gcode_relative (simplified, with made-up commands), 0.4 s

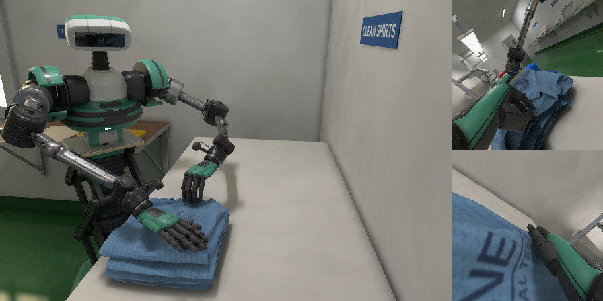R 705 -107 45, 36 11 -93, 89 26 37, 30, tips 56 104 74, 27 143 97, 4 154 102, -17 145 98, -40 123 85. L 527 55 78, 9 -37 -93, -24 90 -38, 0, tips 17 -47 122, 25 -56 126, 3 -53 124, -13 -49 122, -28 -51 109. Base. Camera 1367 -512 589, -72 62 -32, 65 76 0

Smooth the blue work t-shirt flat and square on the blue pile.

T1 G91 G1 X3.3 Y2.7 Z-8.6 A0.0 B0.0 C0.0 S29.6
